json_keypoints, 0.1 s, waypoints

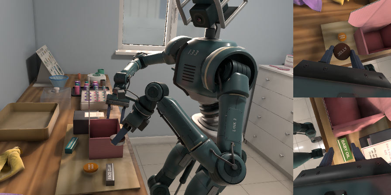R 387 -151 66, 19 42 -89, 98 -11 16, 54. L 419 196 158, 52 -21 -83, -43 -90 -4, 51. Base. Camera 534 935 545, -25 -92 -31, -97 24 7
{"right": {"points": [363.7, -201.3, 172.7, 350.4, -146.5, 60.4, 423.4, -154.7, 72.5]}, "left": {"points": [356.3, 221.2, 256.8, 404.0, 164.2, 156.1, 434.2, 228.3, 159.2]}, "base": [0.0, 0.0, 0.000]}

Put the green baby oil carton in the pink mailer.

{"right": {"points": [368.0, -190.4, 153.0, 354.7, -137.0, 40.1, 427.7, -145.8, 51.9]}, "left": {"points": [357.5, 221.6, 256.5, 405.4, 165.7, 156.0, 434.5, 226.0, 158.6]}, "base": [-0.3, -0.5, 0.000]}
